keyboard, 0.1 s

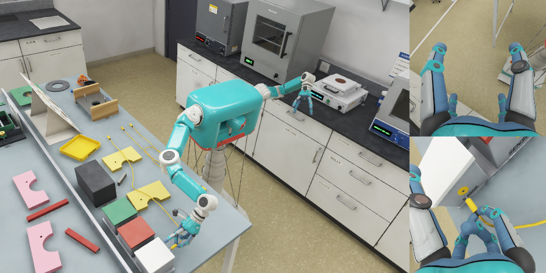R -14 1164 759, -52 74 -42, 56 67 49, 67, tips 0 -98 105, 8 0 123, 0 -17 79, -7 0 123. L 697 1025 1651, -18 62 -76, -91 -40 -11, 126, tips 0 73 123, 73 0 123, 0 -73 123, -73 0 123. Base. Camera 1214, 5 61 79, 100 -8 0

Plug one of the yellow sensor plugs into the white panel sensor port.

-
